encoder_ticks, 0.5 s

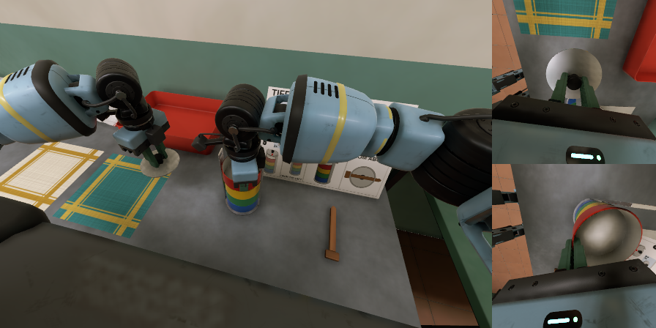R joints 111 -1 -91 89 -91 89 -20, 413 87 172, 0 -1 -100, 94 34 0, 3. L joints 98 65 -74 116 -94 96 -51, 434 329 181, 0 1 -100, 98 -18 0, 24. Torso joints 453. Base. Head 14 50. Camera 161 19 563, 62 16 -77, 24 -97 0
3306,2040,1011,3062,1017,3063,1818,3,3161,2788,1204,3364,981,3142,1473,24,453,0,0,2048,2207,2617

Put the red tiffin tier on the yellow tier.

3295,2037,1001,3040,1004,3052,1800,1,3161,2788,1204,3364,981,3142,1473,0,453,0,0,2048,2206,2617
